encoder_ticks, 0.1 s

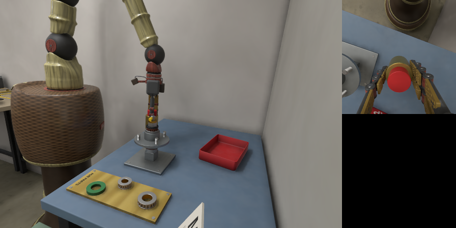R joints 16 10 37 107 0 26 -16, 466 -124 109, -1 0 -100, 0 100 0, 54. Torso joints 288. Base. Camera 522 -939 378, 3 96 -28, 100 -2 6
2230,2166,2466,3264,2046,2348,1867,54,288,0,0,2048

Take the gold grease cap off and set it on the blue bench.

2226,2213,2496,3243,2052,2289,1866,45,288,0,0,2048
